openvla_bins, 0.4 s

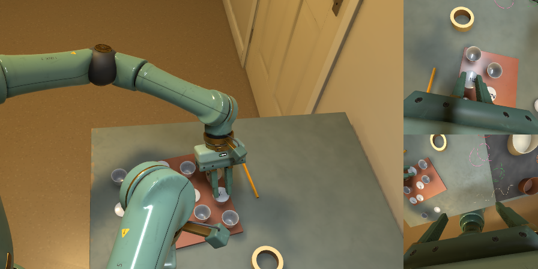R -70 205 686, -8 61 78, 8 79 -61, 110. L 49 135 1033, 7 92 40, -96 17 -23, 22. Camera 951, 8 -61 -79

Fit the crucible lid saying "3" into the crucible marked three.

128 128 128 128 128 128 255 125 118 123 128 128 128 51
